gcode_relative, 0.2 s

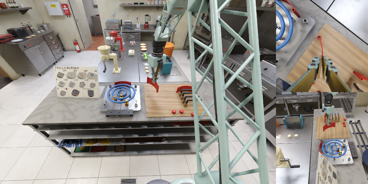R 830 36 176, 1 -2 -100, 47 -88 2, 3. Camera 64 208 726, 74 -2 -67, -3 -100 0

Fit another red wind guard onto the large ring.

G91 G1 X-12.5 Y42.6 Z-6.3 A0.0 B0.3 C-7.9 S0.0
